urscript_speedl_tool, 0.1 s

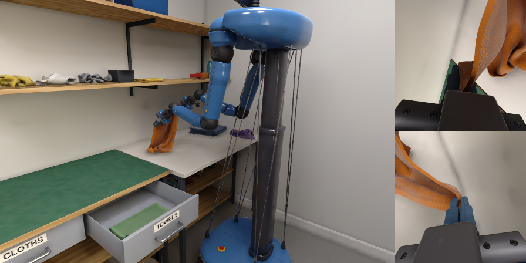R -147 301 1762, -72 58 38, -34 -78 53, 6. L -286 375 1617, -63 61 49, 54 79 -29, 7. Base. Camera 1383, 0 25 97, 100 -1 0

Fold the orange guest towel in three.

speedl(in_tool([-0.045, 0.037, -0.086, -0.12, -0.07, -0.11]), a=5) # right
rq_move(236) # right
speedl(in_tool([0.050, -0.063, -0.142, 0.07, -0.04, 0.13]), a=5) # left
rq_move(255) # left
set_base([0.000, 0.000, 0.00])
